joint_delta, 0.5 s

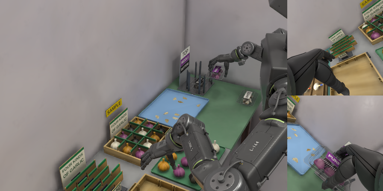R joints -43 32 57 102 79 -46 -34, 282 -602 164, 29 -6 -96, 94 -20 29, 73, tips 12 -6 104, 18 79 105, 3 79 105, -11 79 102, -22 75 92. L joints 56 60 -78 133 30 -78 76, 436 181 198, 0 0 -100, -100 0 0, 81, tips 13 10 103, 18 -89 104, 3 -90 105, -11 -90 102, -24 -88 86. Torso joints 830. Base. Camera 264 1099 1033, 20 -83 -52, -98 -22 -3

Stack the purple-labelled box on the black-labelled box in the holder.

R661663408245517518475485t500512502i500492501m500497500r500498500l500500500
